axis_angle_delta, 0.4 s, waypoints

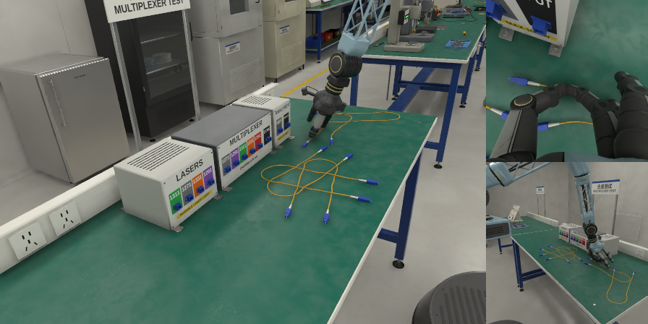R 713 -306 24, 38 -7 -92, -1 -100 7, 0, tips 0 -12 172, 30 95 177, 0 4 174, -30 95 176. Camera 516 1005 585, 31 -83 -46, -95 -32 -7

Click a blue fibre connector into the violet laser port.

position: -1.6 -1.8 -0.1; rotation: 0.92 -0.23 -0.32 0.3; thumb: 0.0 3.0 -1.7; index: 0.0 0.0 0.0; middle: 0.0 -4.4 -3.3; ring: 0.0 -0.2 0.1
